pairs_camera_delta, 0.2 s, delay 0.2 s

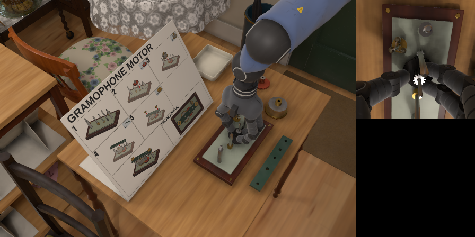R 169 34 985, 4 58 81, 80 47 -37, 18, tips 0 -20 175, 15 20 177, -15 20 177. Base. Camera 882, -4 -58 -81

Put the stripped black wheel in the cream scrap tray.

position x=+0 y=+0 z=+0 grip=-10 thumb thumb_x=+0 thumb_y=+5 thumb_z=+1 index index_x=+0 index_y=-7 index_z=+1 middle middle_x=+0 middle_y=-5 middle_z=+1 | base forward=+0 left=+0 turn_left=+0.0
